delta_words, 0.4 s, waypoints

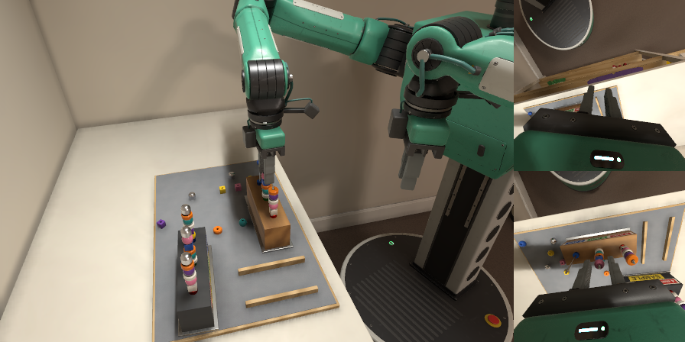R 8 439 621, 0 100 -1, 24 -1 -97, 32. L 238 347 469, -1 100 0, -22 0 -98, 20. Camera 587, -2 57 82, 100 3 0

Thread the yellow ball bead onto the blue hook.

R left 2 up 20 away 7 L right 0 tipaway 0
